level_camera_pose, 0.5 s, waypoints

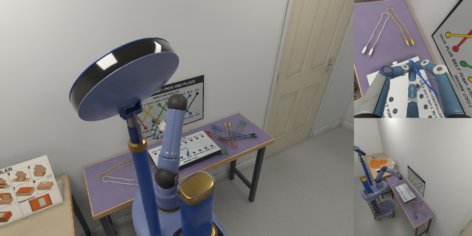R -195 948 1169, -64 76 10, 33 16 93, 7, tips 0 -8 145, 13 5 146, -11 5 146. Base. Camera 1157, -3 57 82, 100 6 0
R451737542436576510533516593007t500500500i500500500m500500500 B500500500

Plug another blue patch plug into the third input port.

R484739560442578522500473596000t501500500i492498497m508500497
